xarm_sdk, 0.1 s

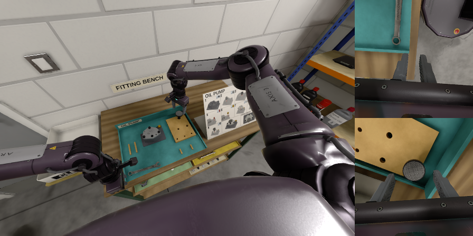R 607 -176 920, -1 0 -100, 82 57 0, 70. L 292 179 898, 0 0 -100, -100 -9 0, 20. Base. Camera 128 -21 1489, 58 -18 -79, -29 -96 0
right.set_servo_cartesian([607.3, -175.7, 920.2, -179.8, -0.3, 124.6])
right.set_gripper_position(538)
left.set_servo_cartesian([292.3, 179.1, 897.8, 180.0, 0.0, -84.9])
left.set_gripper_position(154)
base.move(0.0, 0.0, 0.0)

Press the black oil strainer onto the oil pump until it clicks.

right.set_servo_cartesian([609.7, -179.8, 907.2, -180.0, 0.0, 126.1])
left.set_servo_cartesian([292.5, 179.3, 897.6, 180.0, 0.0, -85.0])
base.move(0.1, 0.0, 0.0)
